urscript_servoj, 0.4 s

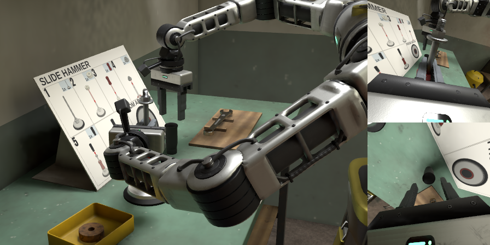R joints 98 43 -111 84 -83 75 -23, 507 -251 118, 0 0 -100, 88 -47 0, 58. L joints 55 32 -74 77 -19 43 -104, 500 -22 167, 8 -100 -2, -100 -8 0, 12. Torso joints 473. Base. Camera 176 963 546, 22 -91 -34, -97 -24 -1
servoj([1.7025, 0.7473, -1.9433, 1.4674, -1.4440, 1.3033, -0.3954]) # right
rq_move(120) # right
servoj([0.9552, 0.5617, -1.2862, 1.3441, -0.3273, 0.7541, -1.8086]) # left
rq_move(228) # left
set_torso([0.473])
set_base([0.000, 0.000, 0.0000])

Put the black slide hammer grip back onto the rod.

servoj([1.6783, 0.7352, -1.9455, 1.4480, -1.4513, 1.2850, -0.4000]) # right
servoj([0.9501, 0.5557, -1.2972, 1.3278, -0.3380, 0.7546, -1.8137]) # left
rq_move(254) # left
